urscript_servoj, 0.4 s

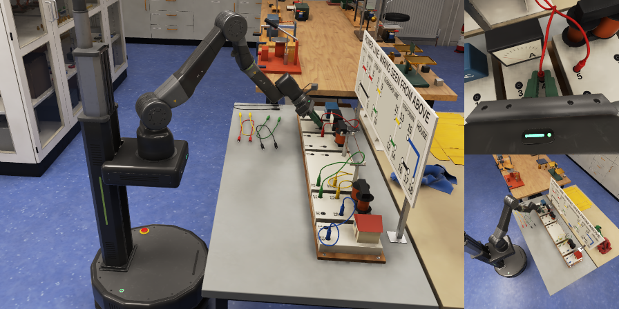R joints -27 53 84 -79 27 107, 727 214 68, 68 -15 -71, -21 -98 0, 10. Torso joints 425. Base. Camera 452 -1514 854, -5 87 -49, 100 7 2
servoj([-0.4677, 0.9281, 1.4652, -1.3772, 0.4632, 1.8761])
rq_move(231)
set_torso([0.425])
set_base([0.000, 0.000, 0.0000])

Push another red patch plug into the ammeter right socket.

servoj([-0.4627, 0.9545, 1.4604, -1.3969, 0.4530, 1.8996])
rq_move(255)
set_base([0.000, 0.000, -0.0003])
